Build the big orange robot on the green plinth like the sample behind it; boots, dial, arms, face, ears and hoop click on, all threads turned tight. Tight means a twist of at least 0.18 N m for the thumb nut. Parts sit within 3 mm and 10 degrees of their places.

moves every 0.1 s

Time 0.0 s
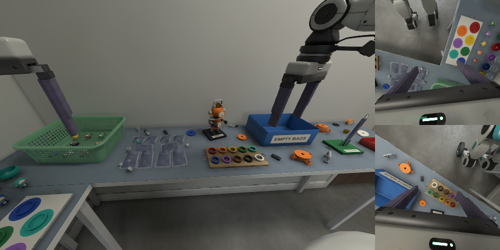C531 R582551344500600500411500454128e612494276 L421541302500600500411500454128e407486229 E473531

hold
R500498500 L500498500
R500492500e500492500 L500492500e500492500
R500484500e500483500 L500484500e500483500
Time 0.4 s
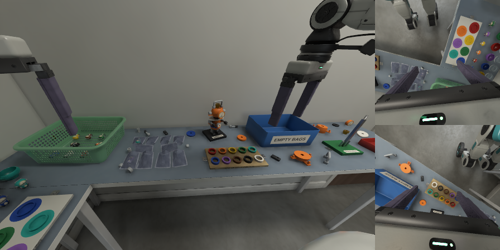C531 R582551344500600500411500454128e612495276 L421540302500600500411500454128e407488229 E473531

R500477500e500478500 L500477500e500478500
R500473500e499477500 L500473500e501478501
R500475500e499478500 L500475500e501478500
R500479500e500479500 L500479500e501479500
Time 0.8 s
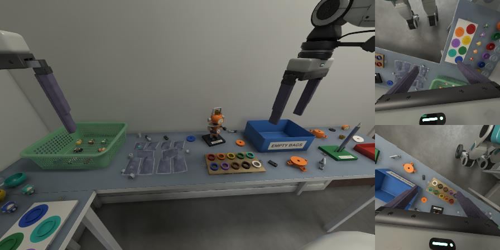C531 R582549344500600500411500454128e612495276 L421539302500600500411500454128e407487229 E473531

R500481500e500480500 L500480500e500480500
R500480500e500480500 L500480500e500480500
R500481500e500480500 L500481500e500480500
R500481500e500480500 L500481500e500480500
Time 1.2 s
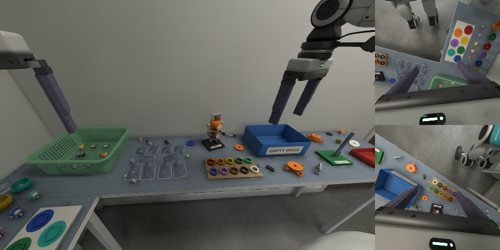C531 R582549344500600500411500454128e612495276 L421539302500600500411500454128e408487229 E473531

R500484500e501481500 L500484500e499481500
R500491500e502486500 L500491500e498485499
hold
hold
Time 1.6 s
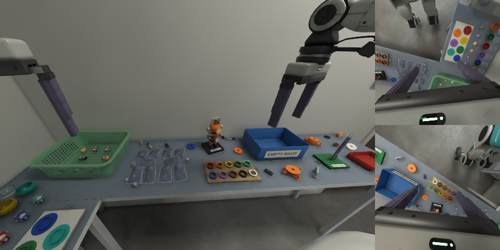C531 R582552344500600500411500454128e612494276 L421541302500600500411500454128e407486229 E473531

hold
hold
hold
hold
R500500504502501499500
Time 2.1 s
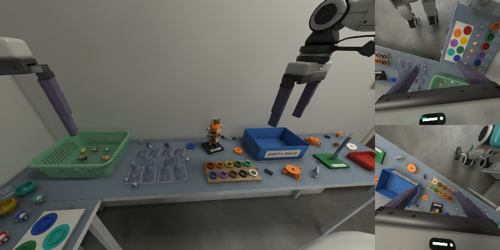C531 R582551344500600500411500454128e612494276 L421541302500600500411500454128e407486229 E473531

R499501510506503499500
R498502517509504498500
R496502523513505498500
R494500530517506499500
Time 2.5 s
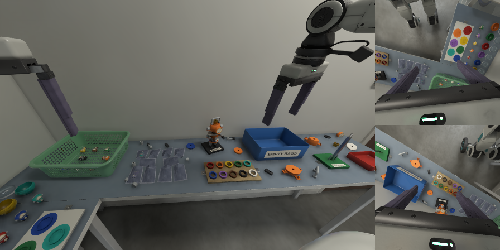C531 R581552351503599513409508460128e612494275 L421541302500600500411500454128e407486229 E473531

R491497535521506500500e505504496
R486492539524505502500
R478486541527504504500
R469479540529501507500
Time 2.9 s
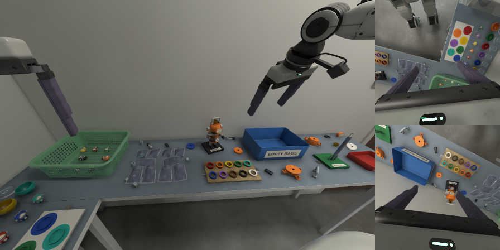C531 R575549367503589546406518472128e613495273 L421541302500600500411500454128e407486229 E473531

R459472535530498510500
R451468527529494513500e505503492
R451472519527489512500e506503491
R467491513523484504500e508506491
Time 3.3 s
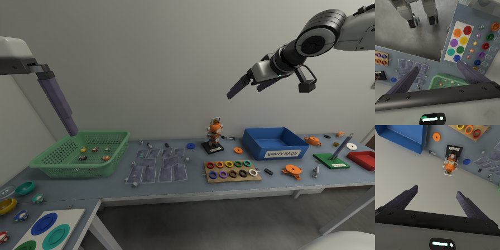C531 R556537380485561578405514471128e615495271 L421541302500600500411500454128e407486229 E473531

R487513508518480492500e509508492
R498527503516478481500e507507493
R499531497515475474500e503503493
R495533490513473470500e501499494
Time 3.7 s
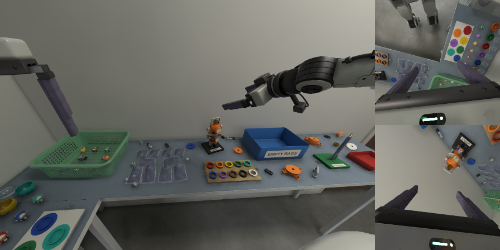C531 R552546381470547583426544449128e618498268 L421541302500600500411500454128e407486229 E473531

R494532485512473469500e499497495
R495532483512473469500e497494496
R498529483511475469500e495492496
R499525483509478472500
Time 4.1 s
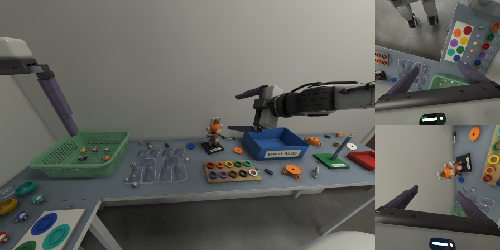C531 R550560374460548578479578441128e617496266 L421541302500600500411500454128e407486229 E473531

R499520485507481477500
R500517488506484482500
R500513491504489488500
R500508494502494493500
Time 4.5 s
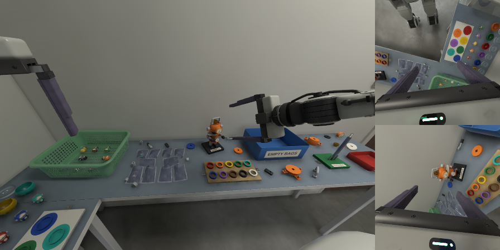C531 R550567369456553572516584448128e616494265 L421541302500600500411500454128e407486229 E473531

hold
hold
hold
R501500500500500500500
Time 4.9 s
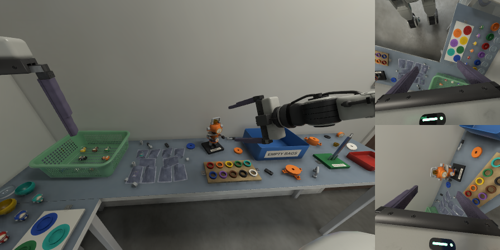C531 R550568368456554572519584449128e615494265 L421541302500600500411500454128e407486229 E473531

R500499500500499500500
R498497501501498501500
R495495501502497503500
R493492501503495504500
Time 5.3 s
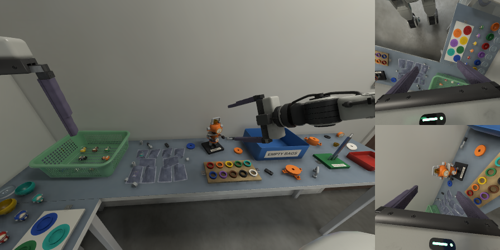C531 R548566368452551571519585451128e616495265 L421541302500600500411500454128e407486229 E473531

R490489500504493505500
R487486499505491506500
R484485497507488507500
R482484495508486507500e517528501
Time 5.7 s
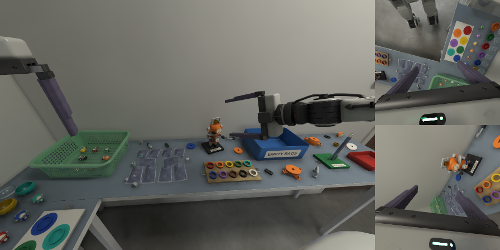C531 R542560367437540566517591462128e622502264 L421541302500600500411500454128e407486229 E473531

R479483492508484507500e517531503
R476483489509483507500e515534506
R473486485510480506500e513536510
R472488480511478505500e510537513
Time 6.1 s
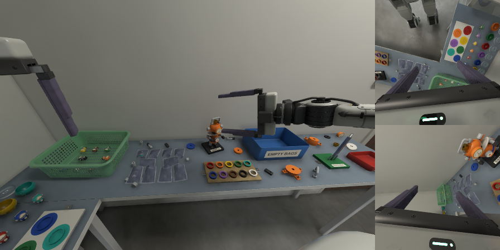C531 R532554362417525550517597480128e628517267 L421541302500600500411500454128e407486229 E473531

R470491476511476504500e507538518
R469495472512475502500e504538521
R468500468513473499500e499535526
R469505466513472496500e495533530
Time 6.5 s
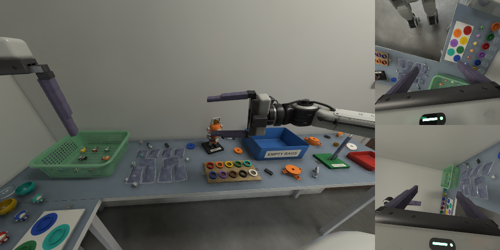C531 R518552349403517518519598506128e630533276 L421541302500600500411500454128e407486229 E473531

R471510465513472494500e490527533
R475515466514472491500e487520535
R480520468515472488500e482515536
R485523473516472485500e479510537
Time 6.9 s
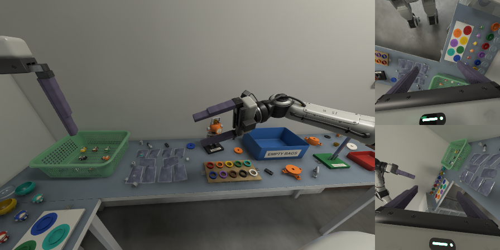C531 R508560334407532482524590536128e624542290 L421541302500600500411500454128e407487229 E473531

R491526479517474483500e476502536 Le499498500
R497527487517476480500e475495533 Le500501500
R504526494518478477500e472489532
R509522503518481476500e472482528
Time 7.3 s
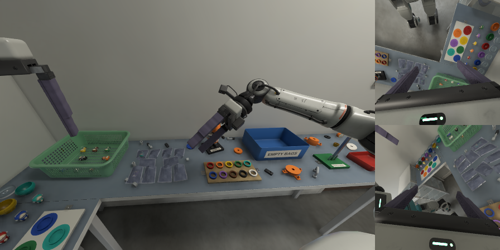C531 R508571330432564466531568566128e613541305 L421541302500600500411500454128e407486229 E473531

R515517510517485476500e473480524
R519509517517488476500e475477519
R521503521516490477500e477476515
R521498522515493478500e479476511
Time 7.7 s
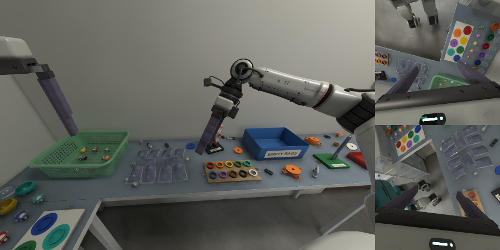C531 R516574338465590476536537586128e603531314 L421541302500600500411500454128e407486229 E473531

R521493522514495480500e481477508
R521489522513497482500e484478505
R519487520512499484500e486480503
R516486516510500487500e489483501
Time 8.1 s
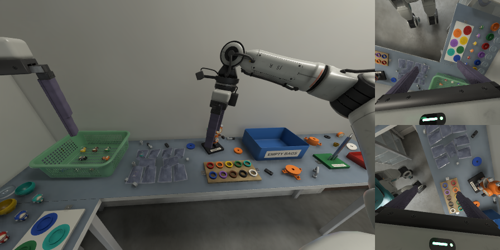C531 R525569347490599493539510591128e596522316 L421541302500600500411500454128e407486229 E473531

R513487512507500489500e491486500
R510491509505500492500
R505495505503500496500
R502498502
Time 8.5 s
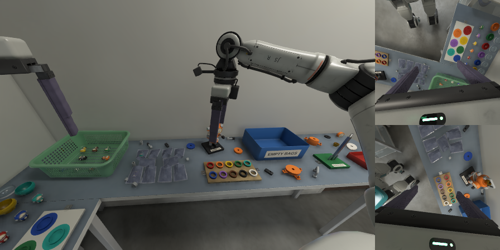C531 R528566350500600500540500592128e593518316 L421541302500600500411500454128e407486229 E473531

hold
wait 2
B500500496
B500500489
B500500479
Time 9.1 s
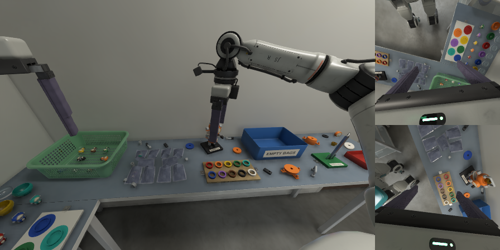C531 R528566350500600500540500592128e593518316 L421541302500600500411500454128e407486229 E473531

R501500500 L501500501 B500500470
B500500462
B500500455
R501500500 B500500448
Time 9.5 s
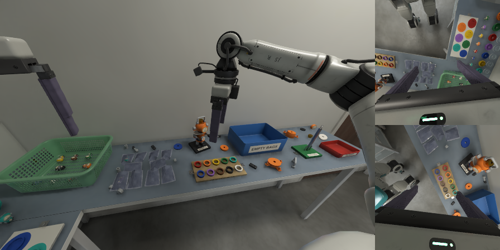C531 R529566350500600500540500592128e593518316 L421541302500600500411500454128e407486229 E473531

B500500441
L501500500 B500500435
B500500429
B500500425
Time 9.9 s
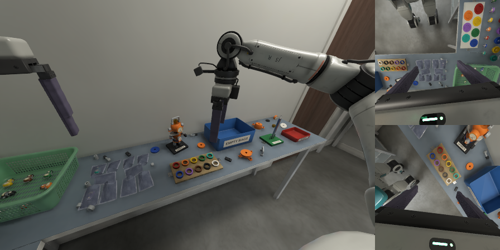C531 R529566350500600500540500592128e593518316 L422541302500600500411500454128e407486229 E473531

B500500422
B500500420
R501500500 L500500501 B500500419
B500500419
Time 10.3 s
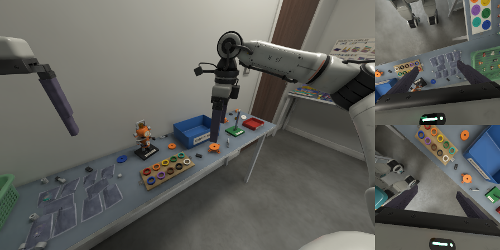C531 R529566350499600500540500592128e593518316 L422541302500600500411500454128e407486229 E473531

B500500419
B500500421
B500500423
B500500427
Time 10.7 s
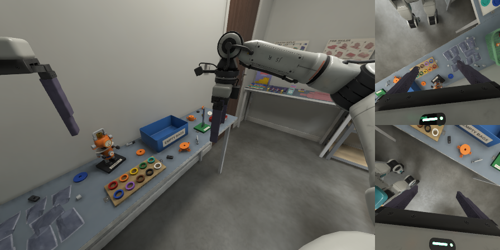C531 R529566350499600500540500592128e593518316 L422541302500600500411500454128e407486229 E473531

B500500431
L500499499 B500500437
R499500500 B500500443
B500500450
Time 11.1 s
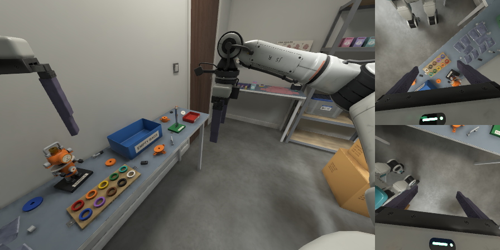C531 R529566350499600500540501592128e593518316 L422541302500600500411500454128e407486229 E473531

B500500457
L499501500 B500500465
R499500500 B500500473
L499500499 B500500482
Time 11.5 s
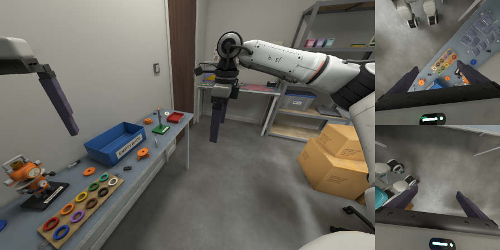C531 R529566350499600500540501592128e593518316 L422541302500600500411500454128e407486229 E473531

R498500500 L499500499 B500500491
hold
hold
hold
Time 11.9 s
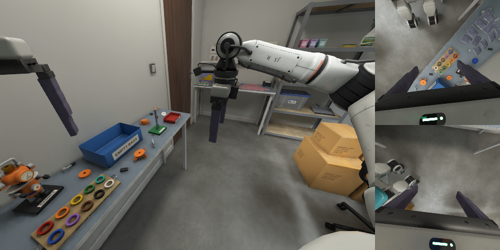C531 R528566350500600500540500592128e593518316 L421541302500600500411500454128e407486229 E473531

hold
E502500
E516501
E542504
E574507
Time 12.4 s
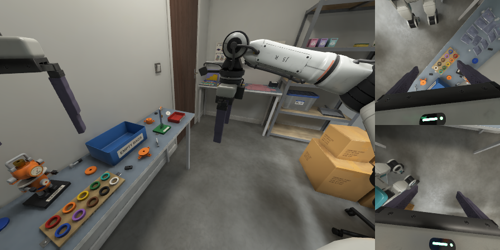C531 R536566348500600500545500589128e598517310 L426541306500600500409500460128e407486235 E476531

E604509
E629511
E646513
E654514
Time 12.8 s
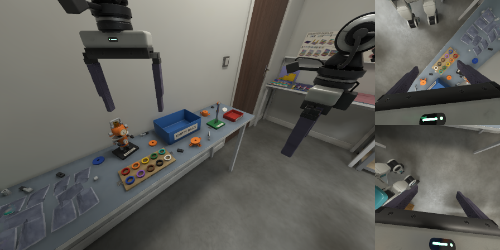C534 R589565316500600500583500556128e625517253 L473540333500600500400500509128e422485280 E505533

E652513
E640512
E619510
E590508
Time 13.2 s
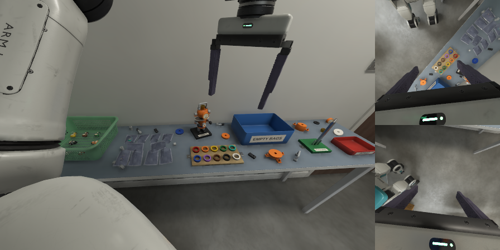C537 R623564249500600500600500497128e616515176 L539539330500600500424500566128e466484317 E541537

E556505
hold
hold
hold
